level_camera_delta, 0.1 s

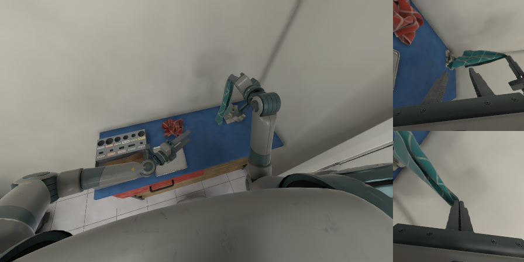R 168 422 553, -23 31 92, -66 -75 9, 2. L -48 660 373, 66 18 73, 12 -98 13, 59. Base. Head -12 58. Camera 1610, 0 85 53, 100 0 0

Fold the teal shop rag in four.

R501499501502494483501 L500500500
